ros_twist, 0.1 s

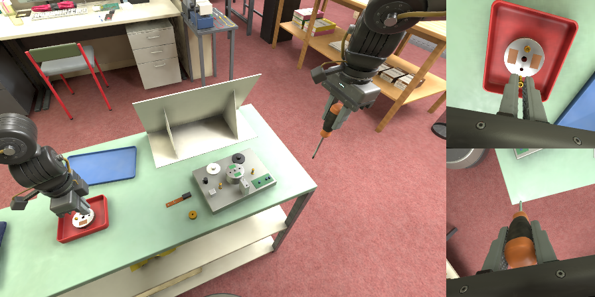R 553 -260 280, 0 0 -100, 92 39 0, 29. L 393 412 60, 0 0 -100, 91 42 0, 8. Base. Camera 128 3 648, 66 2 -76, 3 -100 0

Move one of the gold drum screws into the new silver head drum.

right_twist: {linear: {x: 0.000, y: 0.000, z: 0.000}, angular: {x: 0.00, y: 0.00, z: 0.00}}
right_gripper: {position: 0.000}
left_twist: {linear: {x: 0.067, y: -0.202, z: 0.078}, angular: {x: -0.01, y: -0.02, z: 0.04}}
left_gripper: {position: 0.000}
cmd_vel: {linear: {x: 0.000, y: 0.000}, angular: {z: 0.00}}
